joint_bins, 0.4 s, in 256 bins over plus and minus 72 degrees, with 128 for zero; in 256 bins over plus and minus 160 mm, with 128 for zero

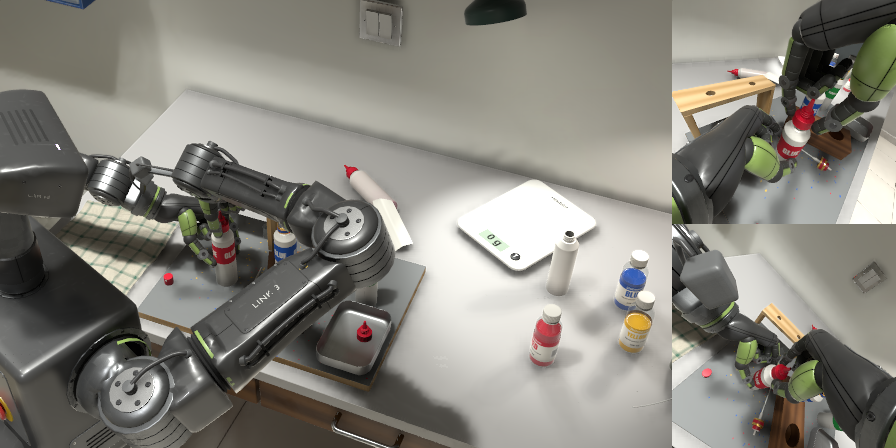R joints 110 14 -96 113 72 -68 74, 403 85 151, 0 0 -100, 85 53 0, 12, tips 15 27 124, 15 65 126, 7 43 74, -10 40 66, -21 39 59. L joints 76 69 -95 131 46 -24 96, 403 90 75, -7 -76 -64, -100 10 0, 19, tips 14 -23 124, 15 -69 125, 7 -45 63, -10 -43 56, -22 -42 51. Torso joints 272. Base. Camera -291 -846 1187, 53 51 -67, 69 -72 0

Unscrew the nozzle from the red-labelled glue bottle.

130 123 128 127 127 117 145 0 128 137 125 129 118 125 128 128 125 128 128 126 128 129 126 128 128 128 128 128 128 128 10 128 128 128 128 128 128 128 128 128 128 128 128 128 128 128 128 128 128 128
